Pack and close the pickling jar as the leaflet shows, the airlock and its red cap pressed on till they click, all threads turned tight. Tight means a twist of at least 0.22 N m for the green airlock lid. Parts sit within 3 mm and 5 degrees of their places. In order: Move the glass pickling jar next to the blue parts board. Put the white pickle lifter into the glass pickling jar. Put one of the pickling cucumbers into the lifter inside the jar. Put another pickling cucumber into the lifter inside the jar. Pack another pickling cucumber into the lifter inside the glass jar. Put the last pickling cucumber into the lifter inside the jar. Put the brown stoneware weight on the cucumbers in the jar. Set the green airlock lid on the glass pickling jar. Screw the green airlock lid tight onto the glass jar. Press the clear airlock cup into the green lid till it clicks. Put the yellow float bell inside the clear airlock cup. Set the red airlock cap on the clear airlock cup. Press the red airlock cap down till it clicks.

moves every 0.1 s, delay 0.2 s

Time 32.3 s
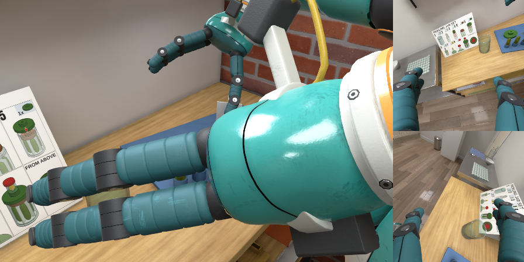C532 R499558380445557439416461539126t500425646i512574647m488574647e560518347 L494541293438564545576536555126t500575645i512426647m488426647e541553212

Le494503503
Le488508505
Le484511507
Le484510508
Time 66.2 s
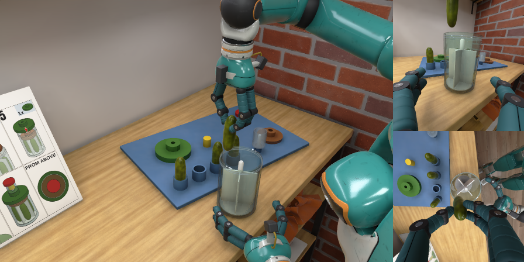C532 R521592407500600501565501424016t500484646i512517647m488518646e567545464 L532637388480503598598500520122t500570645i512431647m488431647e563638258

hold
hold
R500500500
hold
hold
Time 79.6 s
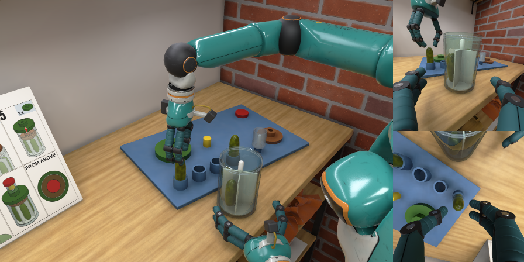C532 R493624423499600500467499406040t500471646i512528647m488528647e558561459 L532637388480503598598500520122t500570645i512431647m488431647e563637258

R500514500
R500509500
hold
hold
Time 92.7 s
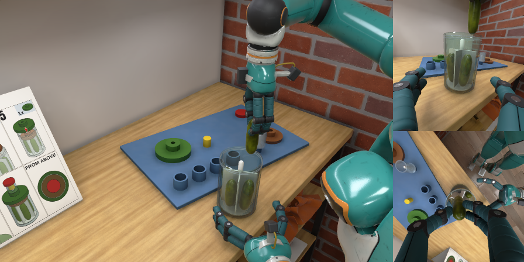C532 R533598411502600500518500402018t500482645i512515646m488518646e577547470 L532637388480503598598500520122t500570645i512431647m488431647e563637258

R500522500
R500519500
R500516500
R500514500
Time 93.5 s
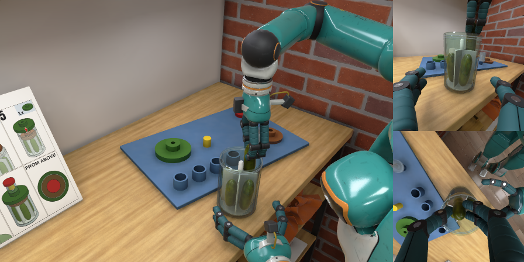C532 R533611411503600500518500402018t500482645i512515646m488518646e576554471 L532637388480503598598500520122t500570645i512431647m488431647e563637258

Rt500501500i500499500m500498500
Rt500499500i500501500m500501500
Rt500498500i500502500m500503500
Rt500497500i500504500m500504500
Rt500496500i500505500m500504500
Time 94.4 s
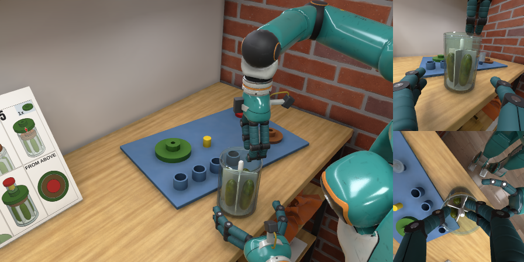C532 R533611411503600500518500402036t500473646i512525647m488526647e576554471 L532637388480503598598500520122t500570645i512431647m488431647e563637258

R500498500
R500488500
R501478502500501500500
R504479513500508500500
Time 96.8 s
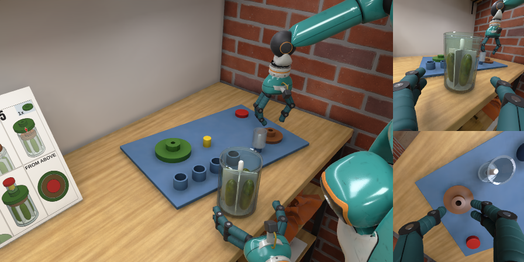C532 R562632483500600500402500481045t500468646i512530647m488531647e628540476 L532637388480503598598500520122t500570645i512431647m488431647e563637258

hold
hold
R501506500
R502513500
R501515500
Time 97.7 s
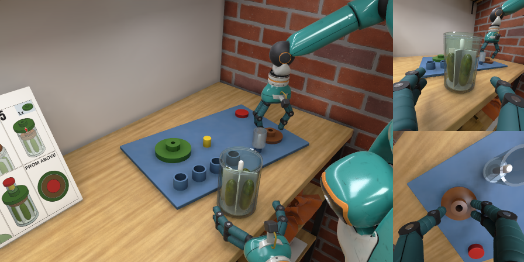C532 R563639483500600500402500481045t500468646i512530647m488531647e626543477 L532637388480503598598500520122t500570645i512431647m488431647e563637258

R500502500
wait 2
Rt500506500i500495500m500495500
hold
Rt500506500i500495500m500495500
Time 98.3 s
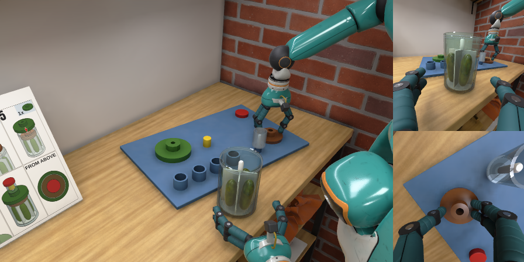C532 R563641483500600500402500481045t500468646i512530647m488531647e626544477 L532637388480503598598500520122t500570645i512431647m488431647e563637258

Rt500506500i500495500m500495500
Rt500506500i500495500m500495500
Rt500506500i500495500m500495500
Rt500501500i500495500m500495500
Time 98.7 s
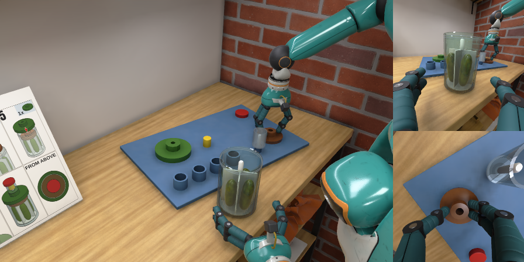C532 R563641483500600500402500481031t500477646i512524647m488524647e626544477 L532637388480503598598500520122t500570645i512431647m488431647e563637258

Rt500504498i500497499m500497499
Rt500511496i500493498m500493498
Rt500517493i500490496m500490496
Rt500518493i500488496m500488496
Ri500487496
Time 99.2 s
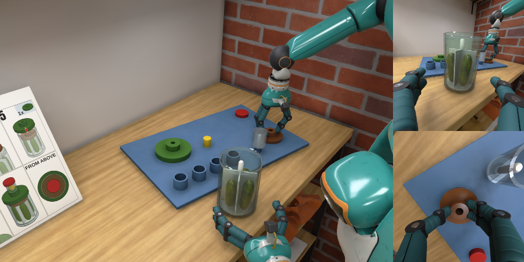C532 R563641484500600500402500481025t500479645i512521647m488521647e626544477 L532637388480503598598500520122t500570645i512431647m488431647e563637258

Rm500488496
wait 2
R499487500
R498474498
R496461492500499500500
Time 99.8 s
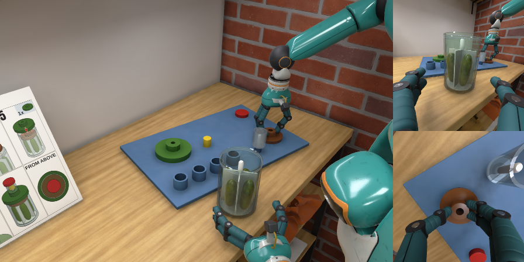C532 R563639484500600500402500481024t500480645i512521646m488521646e626543477 L532637388480503598598500520122t500570645i512431647m488431647e563637258

R493453486500498500500
R488446481500497500500 L500500500
R486445476500497500500
R482449468500497500500
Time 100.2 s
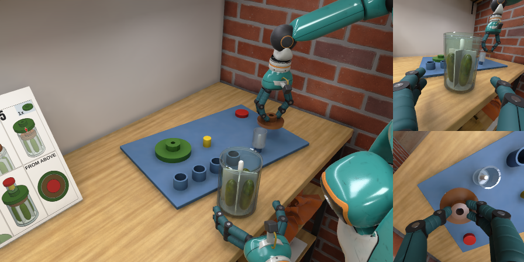C532 R559620478500600500402500478024t500480645i512521646m488521646e629537474 L532637388480503598598500520122t500570645i512431647m488431647e563637258

R478458461500496500500
R473473453500494500500e469510507
R470485447500493500500e458512507
R469494445500493500500
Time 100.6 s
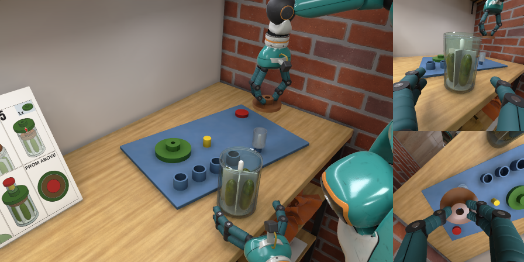C532 R550602462500600500404500472024t500480645i512521646m488521646e623538476 L532637388480503598598500520122t500570645i512431647m488431647e563638258

R469498444500494500500
R469500444499494500500
R470500446499494500500
R473501452500494500500
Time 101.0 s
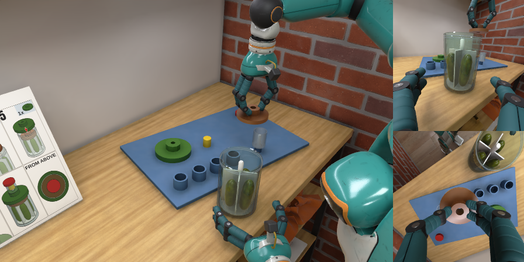C532 R536601438500600500407500463024t500480645i512521646m488521646e599545477 L532637388480503598598500520122t500570645i512431647m488431647e563638258

R477503458500495500500
R484506470
R490509481499499501500e483504492
R495507492
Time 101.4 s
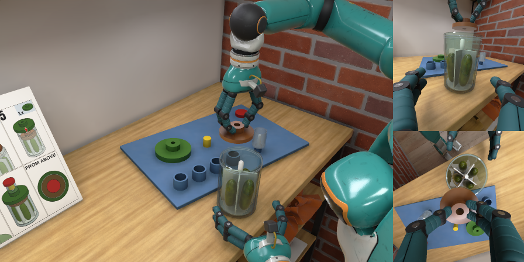C532 R525602421500600501410501457024t500480645i512521646m488521646e579550472 L532637388480503598598500520122t500570645i512431647m488431647e563638258

R499502498
hold
hold
hold
R505501491
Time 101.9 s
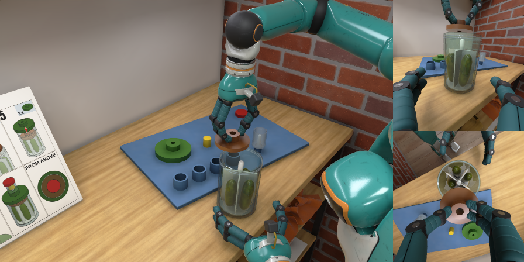C532 R524604419500600500410500457024t500480645i512521646m488521646e577550471 L532637388480503598598500520122t500570645i512431647m488431647e563637258

R510503482
R511504477
R510505479
R507508486
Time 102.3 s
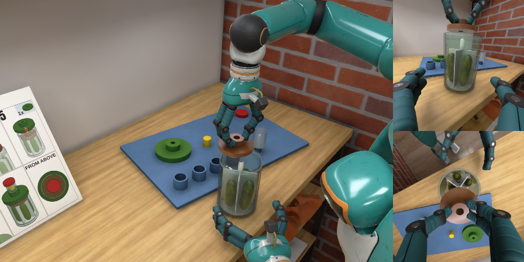C532 R527605412500600500410500457024t500480645i512521646m488521646e574551470 L532637388480503598598500520122t500570645i512431647m488431647e563637258

R504511494
R501513499
R500513500
R500513500
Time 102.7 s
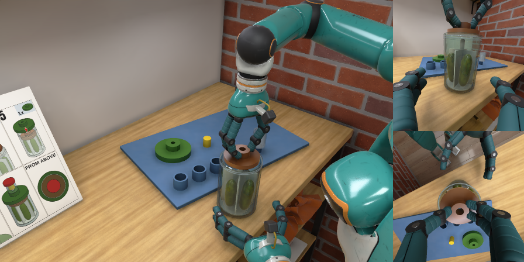C532 R529610409500600500410500457024t500480645i512521646m488521646e572554469 L532637388480503598598500520122t500570645i512431647m488431647e563637258

R500512500
R500507500
hold
hold
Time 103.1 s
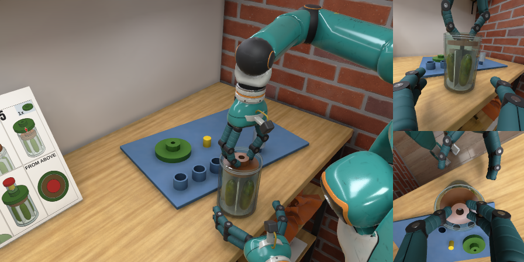C532 R528615409500600500410500457024t500480645i512521646m488521646e572556469 L532637388480503598598500520122t500570645i512431647m488431647e563637258

R500500500t500512496i500490497m500490497
Rt500504499i500497499m500497499
Rt500499500i500501500m500501500
Rt500498500i500502500m500502500
Rt500497500i500503500m500503500
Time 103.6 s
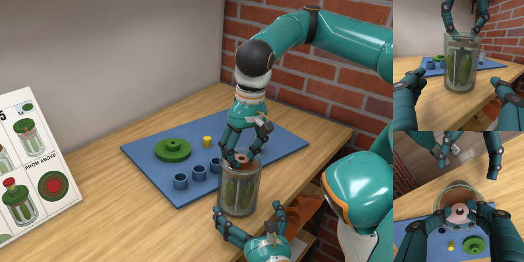C532 R528615409500600500410500457027t500479646i512522647m488522647e572556469 L532637388480503598598500520122t500570645i512431647m488431647e563637258

Rt500497500i500504500m500504500
Rt500493500i500506500m500506500
Ri500504500
hold
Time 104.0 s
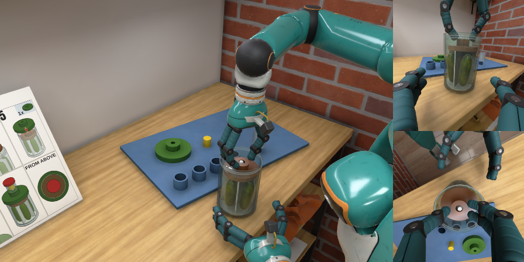C532 R528615409500600500410500457035t500474646i512526647m488526647e572556469 L532637388480503598598500520122t500570645i512431647m488431647e563637258

Rm500501500
R500498500
R500489500
R498481502500501500500
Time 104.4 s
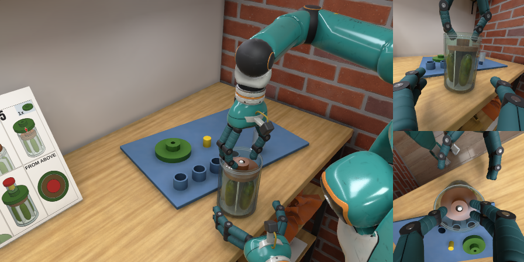C532 R528615409500600500410500457042t500470646i512529647m488529647e572556469 L532637388480503598598500520122t500570645i512431647m488431647e563637258

R490483511500506500500
R480491522500513499500
R471504533500519499500
R465515539500522500500
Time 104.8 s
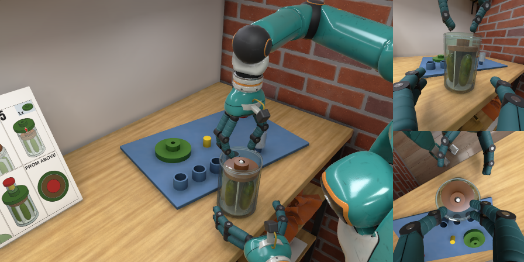C532 R524608413500600500406500465042t500470646i512529647m488529647e573553469 L532637388480503598598500520122t500570645i512431647m488431647e563637258

R463521541500524501500
R463521541500524500500e496507498
R463521541501524500500
R463520541501524501500
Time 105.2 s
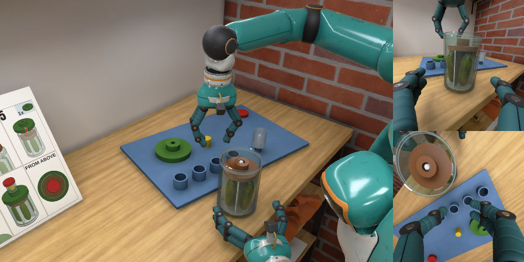C532 R510616431501600499400501499042t500470646i512529647m488529647e573556469 L532637388480503598598500520122t500570645i512431647m488431647e563637258

R464521540501523501500
R465520539501522501500
R469518534500520500500
R475516527500516501500
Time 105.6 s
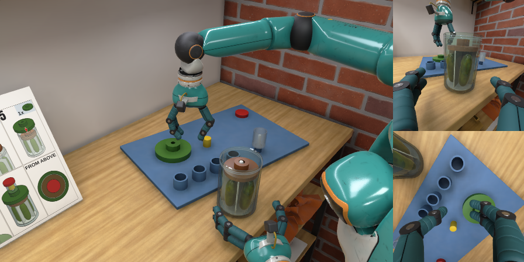C532 R495624449501600500406501533042t500470646i512529647m488529647e567561466 L532637388480503598598500520122t500570645i512431647m488431647e563637258

R484516517501510501500
R492516508
R497510502501501500500
hold
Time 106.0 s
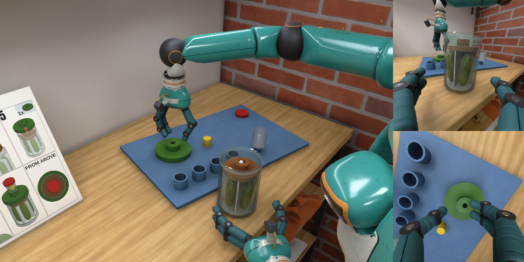C532 R488631458501600500412501548042t500470646i512529647m488529647e561566461 L532637388480503598598500520122t500570645i512431647m488431647e563637258

hold
R500500500500500501500
hold
hold
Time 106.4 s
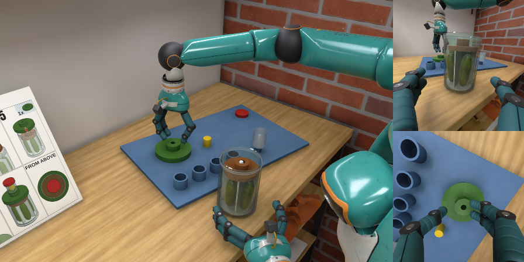C532 R488632458500600500413500548042t500470646i512529647m488529647e561566461 L532637388480503598598500520122t500570645i512431647m488431647e563637258

hold
Rt500493500i500507500m500507500 L501500510
R500501500 L501499521
R498507504t500494500i500506500 L498499530
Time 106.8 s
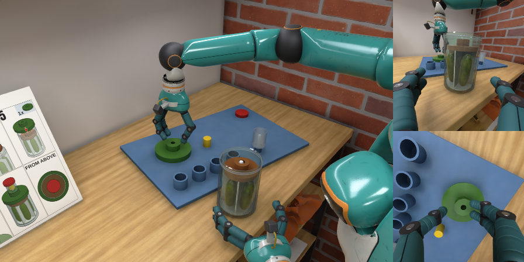C532 R488632458500600500413500549044t500469646i512530647m488530647e561566461 L532637389480503598598500520122t500570645i512431647m488431647e563638260

R496513508 L494501534499500500500
R497515508 L492502534
R498514504 L492501530
R499513501 L494501523
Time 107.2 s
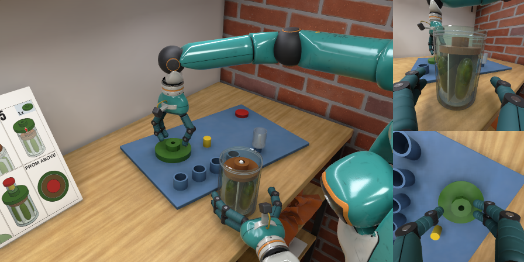C532 R487637461500600500413500549055t500463646i512535647m488535647e560569460 L531637403480503598598500520122t500570645i512431647m488431647e562641274

R500512500 L496500517
R500508500 L497500513
L498500510
Ri500501500 L498501506
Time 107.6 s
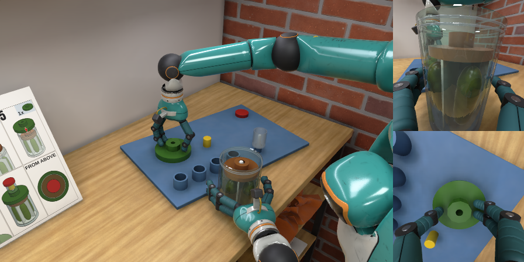C532 R486641461500600500413500549055t500463646i512535646m488535646e560571459 L529637412480503598598500520122t500570645i512431647m488431647e560641282

hold
Rm500501500
Ri500502500
Rt500504500i500497500m500496500
R500502500t500505500i500496500
R500500500
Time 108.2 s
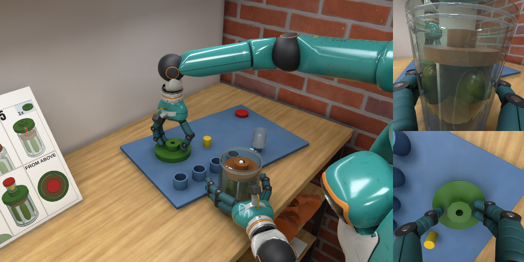C532 R486641461500600500413500548055t500463645i512535646m488536646e560571459 L529638413480504598598500520122t500570645i512431647m488431647e560641284

Rt500505500i500495500m500495500
Rt500505500
Rt500505500i500496500m500495500
Rt500505500i500496500m500495500
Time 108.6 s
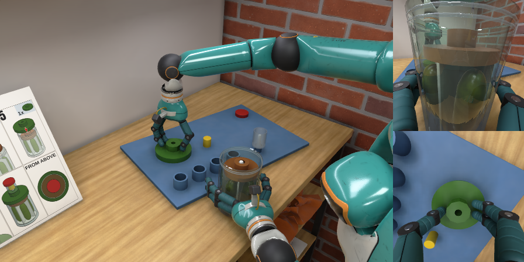C532 R486641461500600500413500548045t500469646i512531646m488532646e560571459 L529638413480504598598500520122t500570645i512431647m488431647e560641284

Rt500505500i500496500m500495500
Rt500505500i500496500m500495500
Rt500501500i500496500m500501500
Rt500505499i500498500m500497500
Rt500513496i500492498m500491498
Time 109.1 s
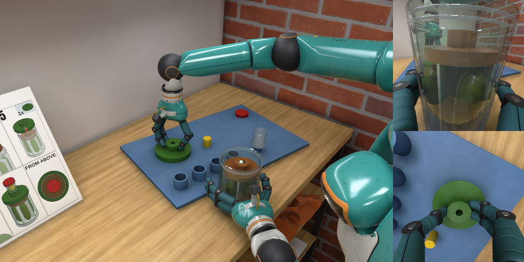C532 R486640461500600500413500549037t500474646i512527647m488528647e560571459 L529638413480504598598500520122t500570645i512431647m488431647e560641284

Rt500520493i500487496m500485496
R500499500i500487496m500485496 Lt500496500i500504500m500504500
R501488500t500526489i500480494m500479493 Lt500495500m500505500
R501475499500497500500t500526488i500480493m500478492e502484505 Li500504500m500505500
R505461494500485500500t500527488i500478493m500476492e506476508 Lt500497500i500504500m500505500
R511453488500472499500t500529487i500477492m500475492 Lt500498500i500504500m500505500
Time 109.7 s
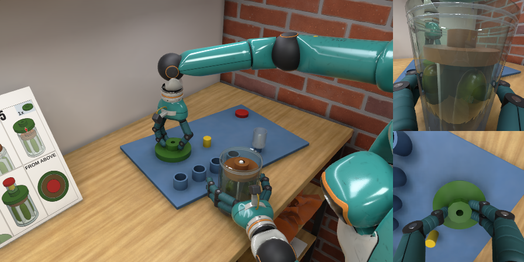C532 R486637461500600500412500548033t500476645i512525646m488527646e560568460 L529638413480504598598500520114t500566646i512435647m488436647e560641284

R515446483500461499500t500532484i500474491m500472490 Lt500498500i500504500m500505500
R517447480499454499500t500535481i500472489m500469488 L501501500t500497500i500504500m500505500
R518452479499451500500t500537480i500470488m500468487 Lt500497500i500504500m500505500
R519460478500450500500 Lt500497500i500504500m500505500
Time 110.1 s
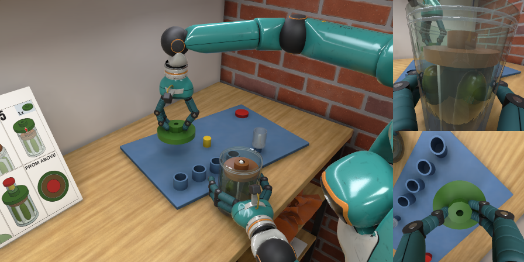C532 R491617455500600501400500504033t500476645i512525646m488527646e565557465 L529638413480504598598500520105t500563646i512439647m488441647e560641284

R519473478500449499500e509485505 Lt500497500i500504500m500505500
R518483478500449499500 Lt500497500i500504500m500505500
R518491478500449499500 Lt500496500i500504500m500505500
R519495478499449499500 Lt500496500i500504500m500501500
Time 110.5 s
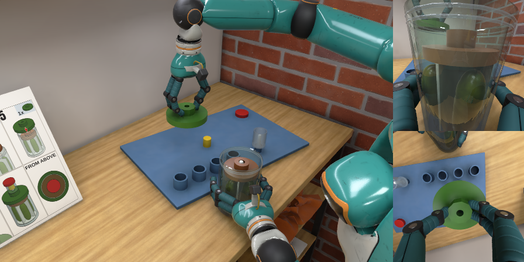C532 R499602445500600500424500435032t500477645i512525646m488527646e570550467 L529638413480504598598500520096t500559646i512444647m488447647e560641284

R519497478499449499500 Lt500496500i500504500m500499500
R519497478500449499500e505498503 Lt500496500i500504500m500499500
R519498478500449500500e504497503 Lt500496500i500504500
R519499478500449500500e503499502 Lt500496500i500499500
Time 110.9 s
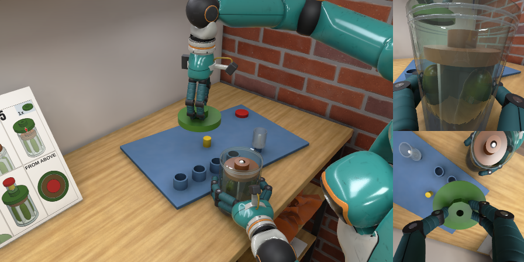C532 R507599435500600500490500401032t500477645i512525646m488527646e572550469 L529638413480504598598500520089t500554646i512449647m488448647e560641284

R519500478500449499500e502502501 Lt500493500i500506500m500507500
R518499478500449499500e501501500 Lt500477498i500519499m500520499
R518501478499449499500 Lt500462493i500533496m500532497
R519501477499448500500 Lt500459491i500535495m500534496
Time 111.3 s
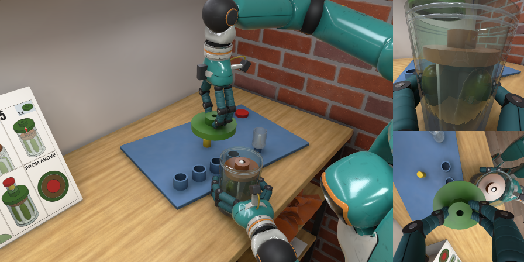C532 R515599425500600501561501421032t500477645i512525646m488527646e573550469 L529638413480504598598501520085t500551645i512450647m488449646e560641284

R519500477500448500500 Lt500459491i500537494m500536495
R518500478500449500500 Lm500537494
R518500478500449499500
R519499479500450499500e494500497
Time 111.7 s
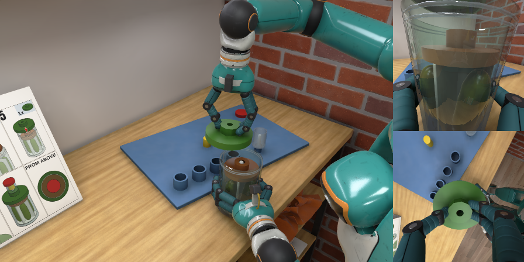C532 R522599415499600500599501486032t500477645i512525646m488527646e572552469 L529638413480504598598500520080t500547645i512450647m488450646e561641284

R518500479500455500500
R516502481500463500500
R513506484499477499500
R511510488499490499500
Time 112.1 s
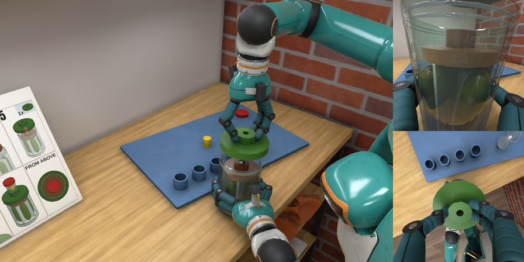C532 R530599406499600500585501552032t500477645i512525646m488527646e569553467 L529638413480504598598500520080t500547645i512450647m488450646e560641284

R506508493500497500500
R502503497500499500500
hold
hold
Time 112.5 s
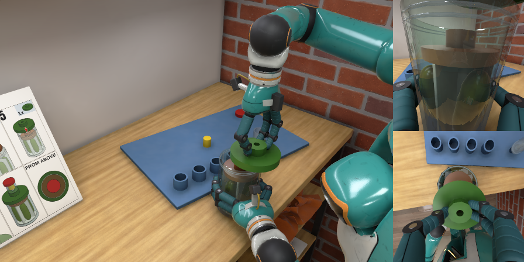C532 R533602402500600500576500565032t500477645i512525646m488527646e568555466 L529638413480504598598500520080t500547644i512450647m488450646e560641284

hold
R495502505500496500500
R490505510500491500500
R487507512500488500500
R487507512500487500500
